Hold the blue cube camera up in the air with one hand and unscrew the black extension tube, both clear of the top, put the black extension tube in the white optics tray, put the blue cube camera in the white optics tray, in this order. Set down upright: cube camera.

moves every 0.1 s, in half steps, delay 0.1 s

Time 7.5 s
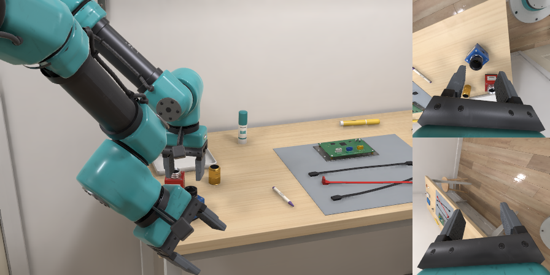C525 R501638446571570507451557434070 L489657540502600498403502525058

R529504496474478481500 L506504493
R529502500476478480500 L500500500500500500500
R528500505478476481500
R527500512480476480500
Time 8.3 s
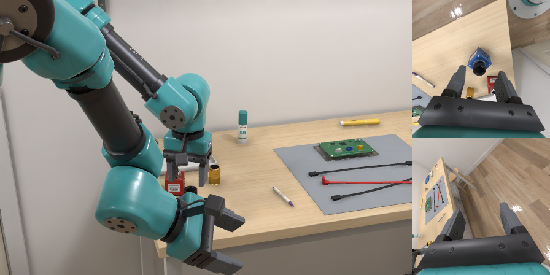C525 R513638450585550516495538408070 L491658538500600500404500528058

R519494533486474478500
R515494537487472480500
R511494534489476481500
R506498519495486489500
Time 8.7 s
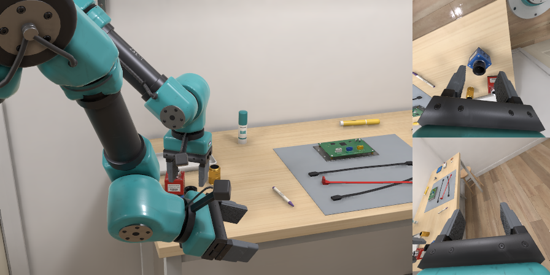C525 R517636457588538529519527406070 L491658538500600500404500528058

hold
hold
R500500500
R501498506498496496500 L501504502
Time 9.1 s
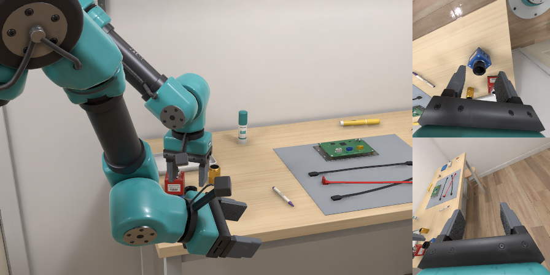C525 R517636459588536532524525406070 L491658538500600500404500528058

R503496525497486488500 L505518506
R504496542494474483500 L508532507500498500486
R501496552493470479500 L507536506
R496496554495468478500 L503532503
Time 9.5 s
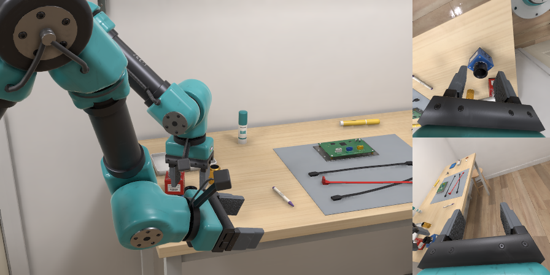C525 R518635465586529543538519410070 L492663539500600500404500527049

R490494557497468479500 L501526502
R488496551500472480500 L500520500
R492498530501484488500 L500510500
R497500508
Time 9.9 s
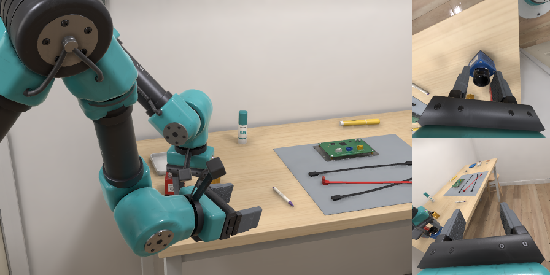C525 R516635477578518559559510420070 L492668539500600500404500527044

L500500500
L500500500500500500460
L500500500500500500460
L500500500500500500460
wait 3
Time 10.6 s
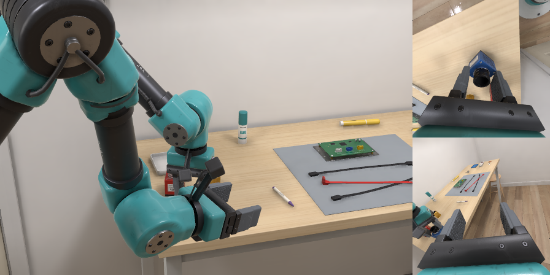C525 R516635477578518560559511420070 L492668539500600500404500527044

L500500500500500500465
hold
hold
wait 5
R486498522502490495500 L498470501
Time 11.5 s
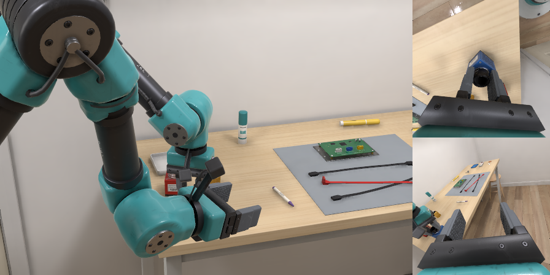C525 R516634477578518560559511420070 L492668539500600500404500527029

R473498547502480490500 L499440503500498500500
R460498568503478488500 L501416506500492500500
R451498581504482489500 L500406509500488500500
R446496585502484490500 L496402511500488500500
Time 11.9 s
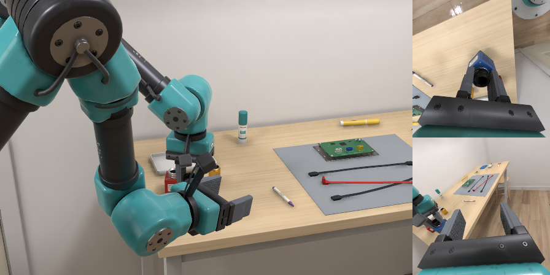C525 R511634486572512569568508427070 L492657540500600500403500525029

R449498586503484492500 L497402512500488500500
R451498586503486492500 L496404515500486500500
R450498588501486493500 L494406516500482500500
R450498588501486493500 L495420513500480500500
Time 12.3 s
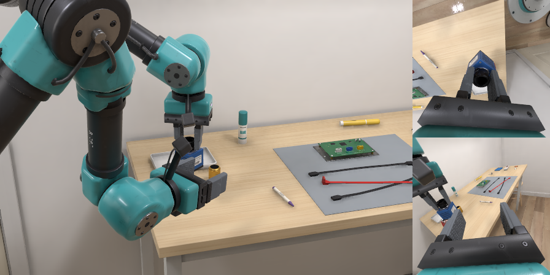C525 R500633504564506576576505435070 L491636543500600500401500515029

R453500587503486492500 L496442511500482500500
R455498590503484492500 L499466507500488500500
R460498586503486492500
R471500577
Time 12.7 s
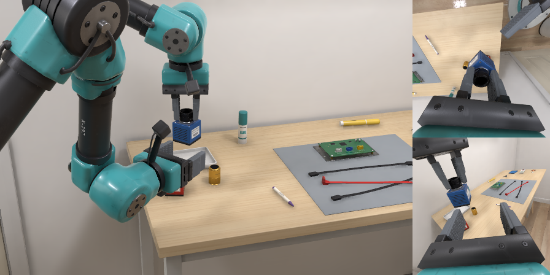C525 R489633524556502583583501444070 L490622545500600499400500502029

R483500560
R491498535500498500500
hold
hold
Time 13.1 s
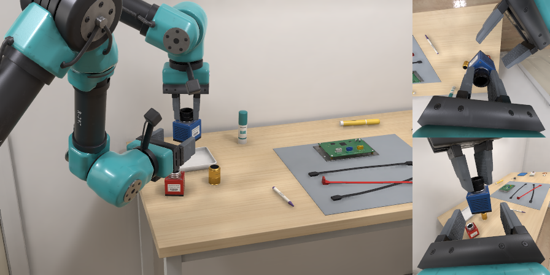C525 R485633537553500585585500447070 L490623545500600500400500502029

hold
hold
R512502517
R521502532498502501488
R523502536
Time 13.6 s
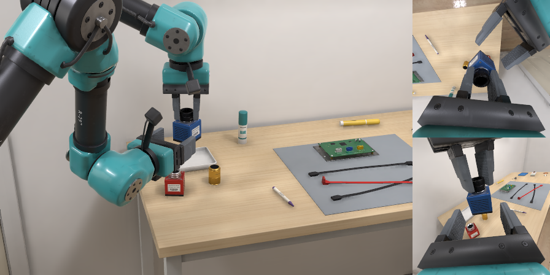C525 R486633538553500585585500447070 L490623545500600500400500502029

R521500532
R519500527
R513500520
R507500510
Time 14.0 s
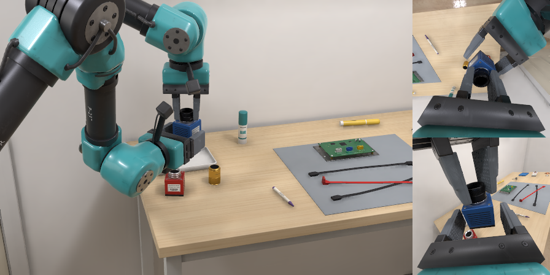C525 R490633545553501585585500447070 L490623545500600500400500502029

R502500504
hold
R500500500500500500460
R500500500500500500460
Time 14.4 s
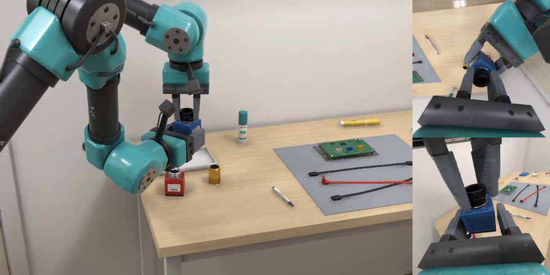C525 R491633547553501585585500447058 L490623545500600500400500502029

R500500500500500500460
R500500500500500500490
R500500500500500500490
R500500500500500500490
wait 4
L500500500501456502500
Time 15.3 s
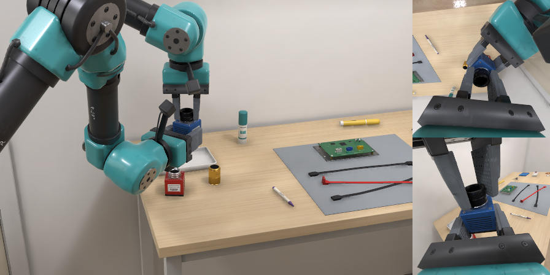C525 R491633547553501585585500447045 L490623545500600500400500502029

L500500500503412501500
L500498500502394499500
L498498501500394500500
L498500501500394500500
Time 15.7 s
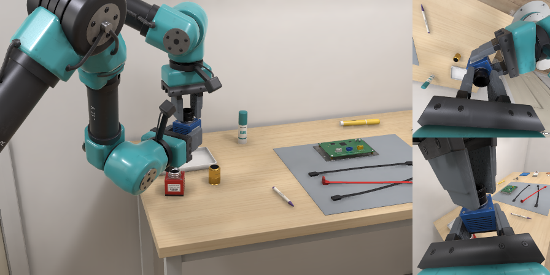C525 R491633547553501585585500447045 L490623545500600500412500453029

L500500500502398499510
L500500500502426499509
hold
L500500500501526502500
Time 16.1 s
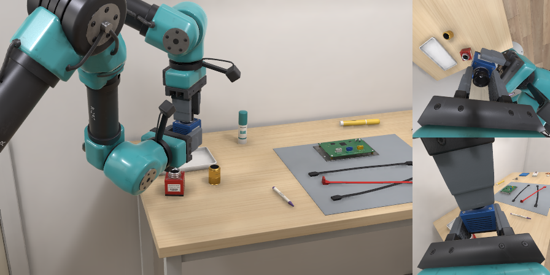C525 R491633547553501585585500447045 L490623545500600500464500407038

L500500500499574503500
L500500500498600501500
L500500500499604498500
L500500500500606500500
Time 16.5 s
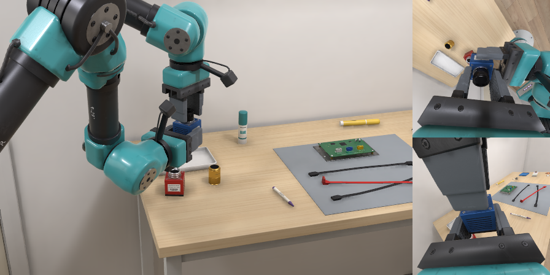C525 R491633547553501585585500447045 L490623545500600500428500430038

L500500500500606500500
L500500500498606501500
L500500500498604501500
L500500500500606500500
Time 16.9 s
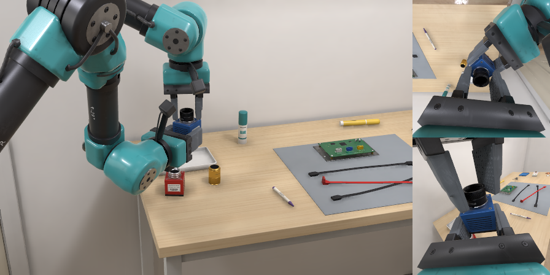C525 R491633547553501585585500447045 L490622545500600500400500502038

L500500500500606500500
L500500500500606500500
L500500500500604500500
L500500500500604500500
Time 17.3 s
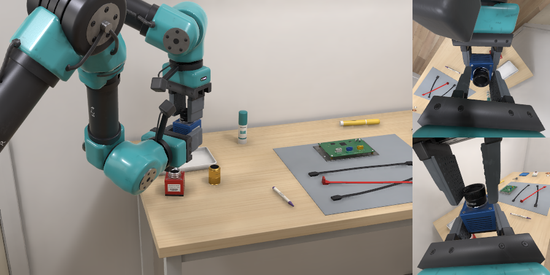C525 R491633547553501585585500447045 L490623545500600500432500573038

L500500500501604502500
L500500500499606503500
L500500500498604501500
L500500500500606500500
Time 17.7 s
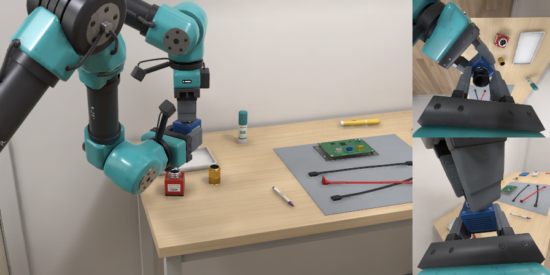C525 R491633547553501585585500447045 L490622545500600500504500600038

L500500500500604500500
L500500500498606501500
L500500500498606501500
L500500500500604500500
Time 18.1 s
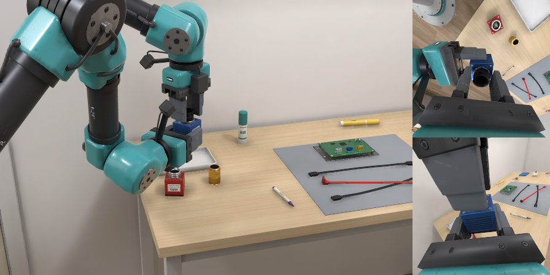C525 R491633547553501585585500447045 L490623545500600500574500567038

L500500500500604500500
L500500500500606500500
L500500500500606500500
L500500500498606501500
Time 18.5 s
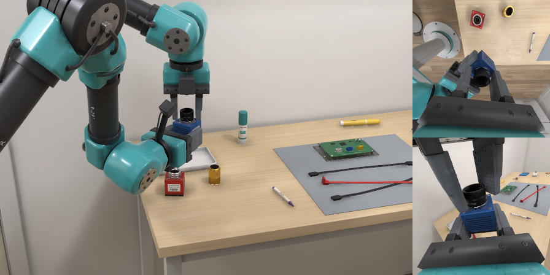C525 R491633547553501585585500447045 L490623545500600500600500494038

L500500500498604501500
L500500500500604500500
L500500500500584500500
L500500500500544500500
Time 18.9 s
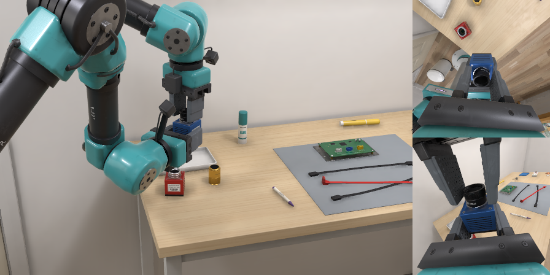C525 R491633547553501585585500447045 L490623545500600500566500425038

hold
hold
L500500500500500500462
hold
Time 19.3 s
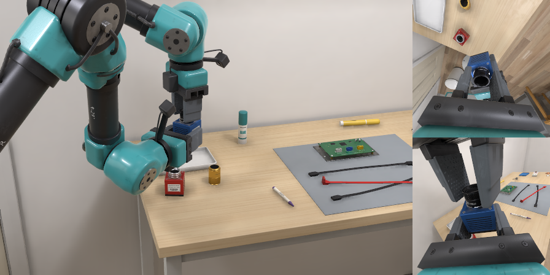C525 R491633547553501585585500447045 L490623545500600501550500413038

hold
hold
L500500500500480500500
L500500500500438500500
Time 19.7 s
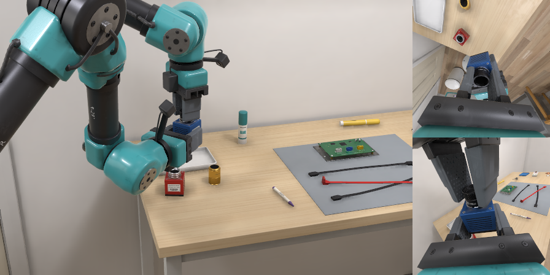C525 R491633547553501585585500447045 L490623545500600500550500413029

L500500500500406500500
L500500500500398500500
L500500500500396500500
L500500500502396499500
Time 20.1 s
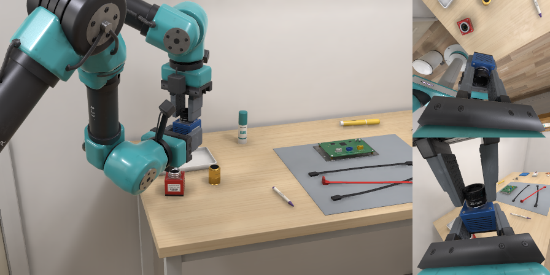C525 R491633547553501585585500447045 L490623545500600500590500457029

L500500500502396499500
L500500500502394499500
L500500500500396500500
L500500500500394500500
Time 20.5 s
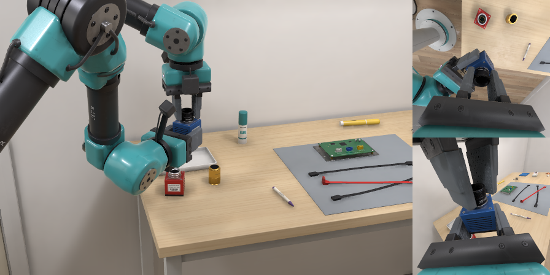C525 R491633547553500585585500447045 L490623545500600500594500534029

L500500500500394500500
L500500500502396499500
L500500500503396501500
L500500500500396500500
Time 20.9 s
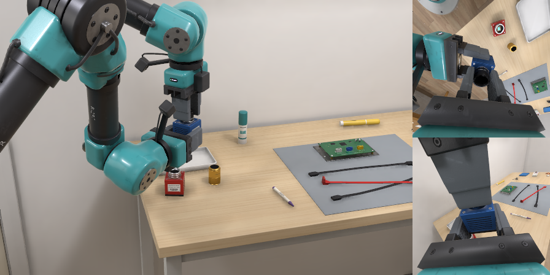C525 R491633547553500585585500447045 L490622545500600500542500591029

L500500500500394500500
L500500500502396499500
L500500500502394499500
L498500501502396499500
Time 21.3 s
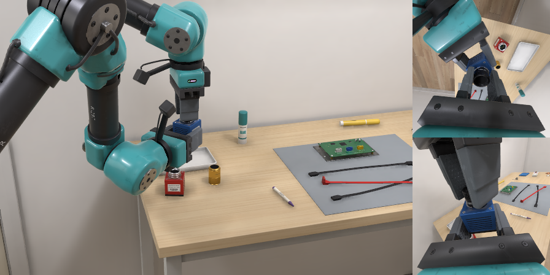C525 R491633547553500585585500447045 L490622545500600500464500593029

L500500500500396500500
L500500500500396500500
L500500500501396502500
R500500500500500500500 L500500500503396501500
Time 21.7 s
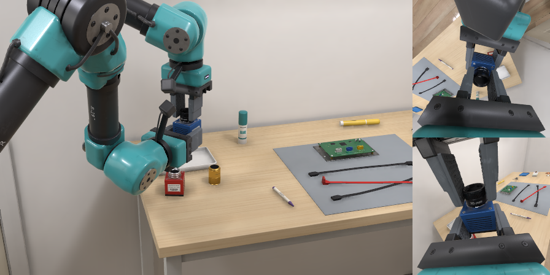C525 R491633547553501585585500447045 L490622545500600500408501540029

L500498500503394501500
L500498500500394500500
L498498501500396500500
L500496500500396500500
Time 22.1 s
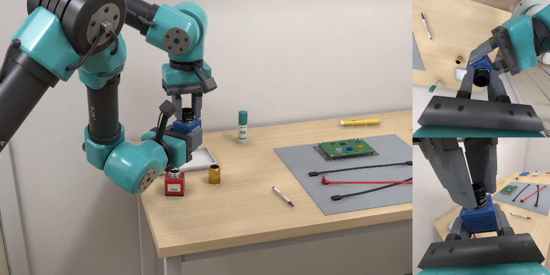C525 R491633547553501585585500447045 L490622545500600500407500463029

L500496500500394500500
L500496500501406502500
L500496500501444502500
L500496500500480500500
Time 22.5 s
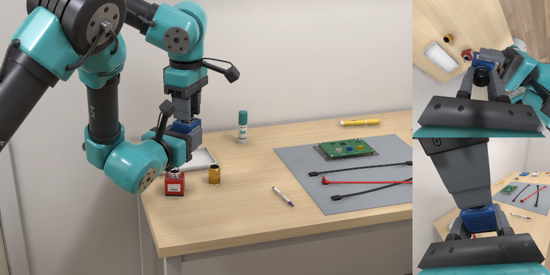C525 R491633547553501585585500447045 L490622545500600500459500409029

hold
hold
L500500500500502500510
L500502500500508500509
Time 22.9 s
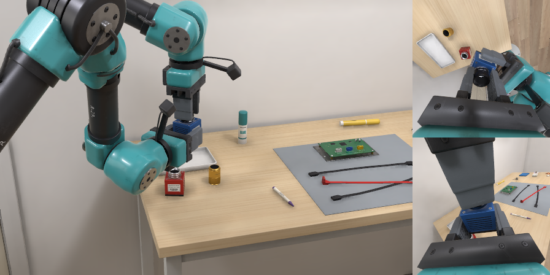C525 R491633547553500585585500447045 L490622545500600500467500406029

L500502500500544500500
L500502500500584500500
L500500500500602500500
R500498500 L500500500500604500500
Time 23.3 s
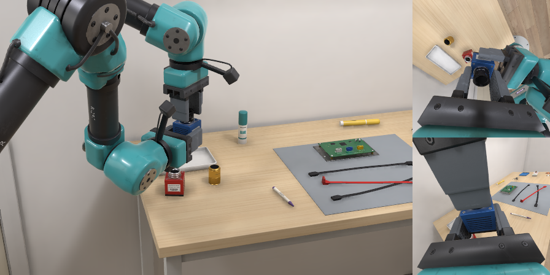C525 R491633547553501585585500447045 L490622545500600500438500422038

L500500500500604500500
L500500500499606503500
L500500500499604503500
L500502500500604500500
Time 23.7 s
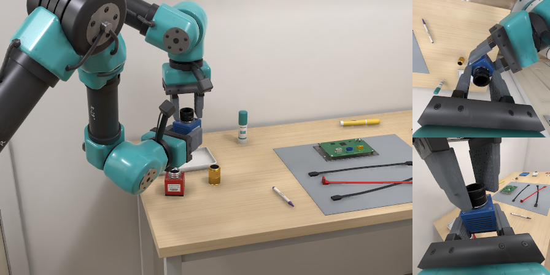C525 R491633547553501585585500447045 L490622545500600500401500489038

L500500500499604498500
L500500500498604501500
L498500501499604503500
L500500500500606500500
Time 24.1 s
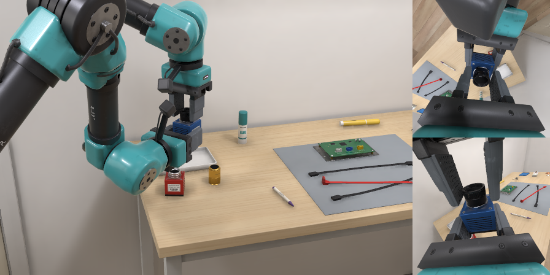C525 R491633547553501585585500447045 L490622545500600500422500563038

L500500500499604498500
L500500500500604500500
L500500500501606502500
L499500498498604501500
